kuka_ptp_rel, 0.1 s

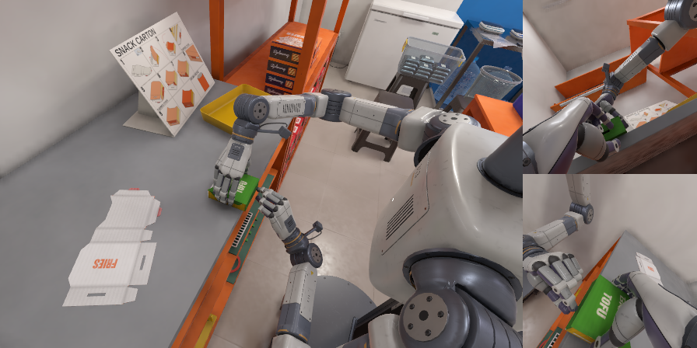R joints 70 30 -70 96 95 -72 -36, 496 -7 31, 0 -1 -100, -12 99 -1, 96, tips 14 -14 122, 21 98 125, 4 98 126, -13 99 122, -27 94 107. L joints 20 22 -82 103 -104 -74 107, 434 -41 3, 97 -23 -7, -6 2 -100, 10, tips 15 -28 125, 15 -65 126, 6 -43 75, -10 -40 66, -22 -39 59. Torso joints 563. Base. Camera 282 397 579, 24 -65 -72, -88 -45 11

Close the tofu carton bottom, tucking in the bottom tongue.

R: GRIP(81.7)
L: GRIP(9.4)
